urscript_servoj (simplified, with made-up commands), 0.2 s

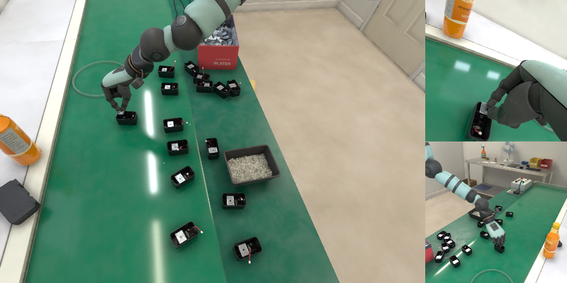R joints 17 16 50 26 -28 26, 477 -244 818, 13 0 -99, 48 -87 6, 0, tips 14 40 124, 21 53 125, 5 45 63, -12 42 56, -28 40 51. Torso joints 485. Base. Camera 700 256 1331, -48 -33 -81, -63 78 5
servoj([0.2946, 0.2714, 0.8786, 0.4573, -0.4922, 0.4525])
rq_move(255)
set_thumb([0.014, 0.040, 0.124])
set_index([0.021, 0.053, 0.125])
set_middle([0.005, 0.045, 0.063])
set_ring([-0.012, 0.042, 0.056])
set_little([-0.028, 0.040, 0.051])
set_torso([0.485])
set_base([0.000, 0.000, 0.0000])

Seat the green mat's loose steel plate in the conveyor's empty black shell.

servoj([0.2949, 0.2927, 0.8052, 0.4450, -0.4449, 0.4774])
rq_move(253)
set_thumb([0.016, 0.052, 0.120])
set_index([0.020, 0.042, 0.121])
set_middle([0.005, 0.045, 0.062])
set_little([-0.027, 0.040, 0.051])
set_base([0.000, 0.000, -0.0001])
